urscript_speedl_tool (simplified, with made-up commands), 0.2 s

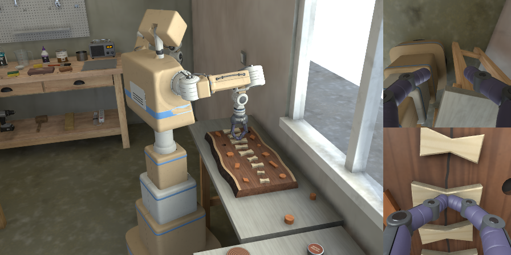R 225 929 1707, 1 100 0, -99 0 -14, 0, tips 0 -5 145, 0 6 146. L -122 831 2197, 0 100 0, 89 0 47, 40, tips 0 29 146, 0 -28 146. Base. Camera 996, -2 45 89, 100 4 0

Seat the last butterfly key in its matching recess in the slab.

right: speedl(in_tool([0.064, -0.026, -0.048, -0.01, -0.06, 0.23]), a=5)
right: rq_move(219)
right: set_thumb([0.000, -0.120, 0.021])
right: set_index([0.000, 0.133, 0.030])
left: speedl(in_tool([-0.001, 0.002, 0.000, 0.00, 0.00, 0.00]), a=5)
left: rq_move(174)
left: set_thumb([0.000, 0.000, 0.000])
left: set_index([0.000, 0.000, 0.000])
set_base([0.000, 0.000, 0.00])
